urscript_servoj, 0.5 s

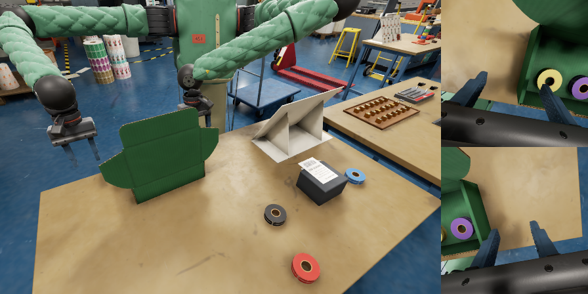R joints 102 64 -111 104 89 -68 15, 783 -420 159, 16 7 -98, 42 -91 0, 50. L joints 107 17 -117 115 88 -67 121, 633 -77 135, 13 5 -99, 42 -91 0, 86. Torso joints 681. Base. Camera 1326 -65 611, -78 9 -62, 10 99 1
servoj([1.7756, 1.1134, -1.9413, 1.8198, 1.5594, -1.1941, 0.2663]) # right
rq_move(140) # right
servoj([1.8644, 0.2901, -2.0463, 2.0028, 1.5362, -1.1692, 2.1144]) # left
rq_move(57) # left
set_torso([0.681])
set_base([0.000, 0.000, 0.0000])

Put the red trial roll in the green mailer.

servoj([1.7741, 1.1131, -1.9414, 1.8160, 1.5612, -1.1931, 0.2625]) # right
servoj([1.9202, 0.5114, -2.1461, 2.0976, 1.4467, -1.1595, 1.9993]) # left
rq_move(45) # left
set_base([0.000, 0.000, 0.0003])
